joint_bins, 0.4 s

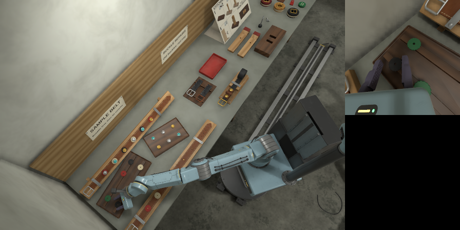R joints -6 77 -32 25 47 30 146, 950 18 47, 84 7 -54, 8 -100 0, 45. Torso joints 448. Base. Camera 639 283 1419, -9 -44 -89, -96 29 -5

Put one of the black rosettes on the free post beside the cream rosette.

127 130 129 128 129 125 128 158 128 128 128 128
